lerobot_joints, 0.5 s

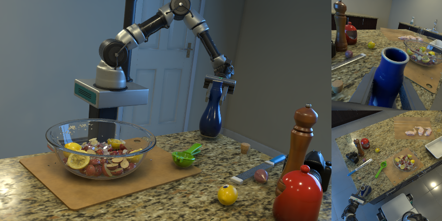R joints -73 47 -25 101 -55 74 136, 477 204 169, 59 -76 -28, -78 -63 7, 44. Torso joints 265. Camera 1495 -885 513, -74 62 -27, 61 78 12
{"j1.pos": -72.7, "j2.pos": 46.5, "j3.pos": -24.6, "j4.pos": 101.0, "j5.pos": -55.1, "j6.pos": 73.6, "j7.pos": 135.6, "grip.pos": 35, "t1.pos": 264.8}

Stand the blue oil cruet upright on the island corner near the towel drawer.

{"j1.pos": -68.3, "j2.pos": 42.8, "j3.pos": -23.5, "j4.pos": 103.1, "j5.pos": -53.6, "j6.pos": 66.6, "j7.pos": 132.9, "grip.pos": 27, "t1.pos": 265.0}
